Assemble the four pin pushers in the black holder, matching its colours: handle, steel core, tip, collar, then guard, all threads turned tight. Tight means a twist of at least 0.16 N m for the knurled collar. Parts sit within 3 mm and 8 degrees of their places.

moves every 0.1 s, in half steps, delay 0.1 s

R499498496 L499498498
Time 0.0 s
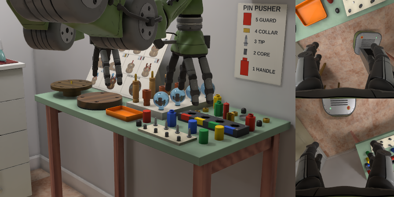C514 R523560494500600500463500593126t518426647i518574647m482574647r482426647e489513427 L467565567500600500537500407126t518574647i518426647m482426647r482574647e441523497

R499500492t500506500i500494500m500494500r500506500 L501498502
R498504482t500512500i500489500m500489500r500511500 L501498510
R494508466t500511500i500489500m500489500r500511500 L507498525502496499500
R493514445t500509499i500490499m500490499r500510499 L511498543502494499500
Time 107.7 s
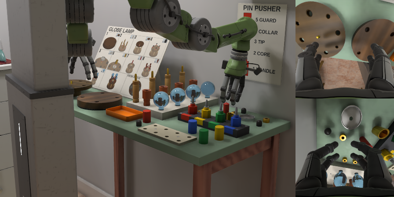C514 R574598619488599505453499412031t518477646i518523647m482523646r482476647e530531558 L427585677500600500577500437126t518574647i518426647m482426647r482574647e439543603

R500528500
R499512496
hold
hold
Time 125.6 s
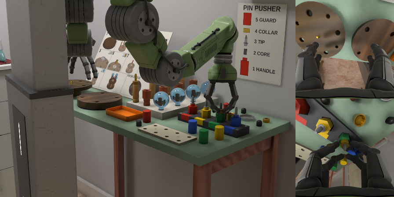C514 R558594577498599485599500488027t518479647i518522646m482511644r482489644e508552532 L427585677500600500577500437126t518574647i518426647m482426647r482574647e439543604

Rm500507502r500492502
R499498498500498500500t500501500m500505501
R501498497500492500500
R503500497500470500500
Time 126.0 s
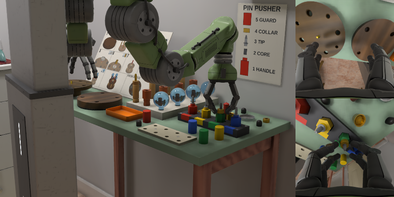C514 R558594577498599485599500490028t518478647i518522647m482520646r482480646e508552532 L427585677500600500577500437126t518574647i518426647m482426647r482574647e439543604

R506500498500446500500
R509498501500422500500
R511498502502402499500
R510500503502394499500
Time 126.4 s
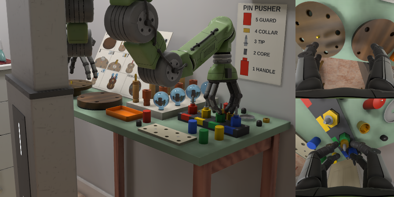C514 R560594578505599486593500537028t518478647i518522647m482521646r482479646e507552532 L427585677500600500577500437126t518574647i518426647m482426647r482574647e439543604

R508500506500392500500
R507498508499392498500
R506498511500392500500
R504500511500392500500
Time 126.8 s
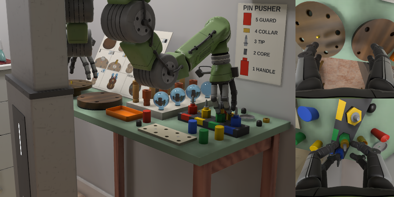C514 R563594580514599495536500593028t518478647i518522647m482521646r482479646e504553529 L427585677500600500578500437126t518574647i518426647m482426647r482574647e439543604

R502500512502392499500
R495500510502392499500
R493498511500392500500
R493498509500392500500
